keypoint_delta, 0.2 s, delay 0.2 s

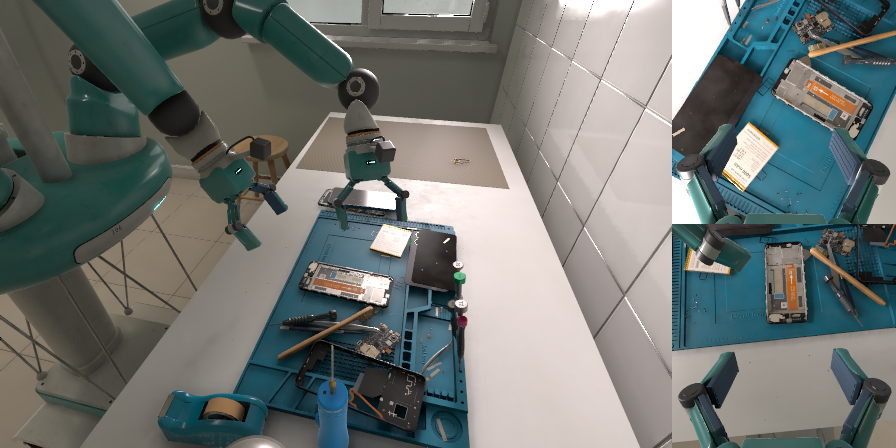R -113 359 481, 56 81 -17, -29 0 -96, 96. L 67 366 501, 12 86 -49, -97 1 -22, 96. Camera 451, 0 59 81, 100 0 0

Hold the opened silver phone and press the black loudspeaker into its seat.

done
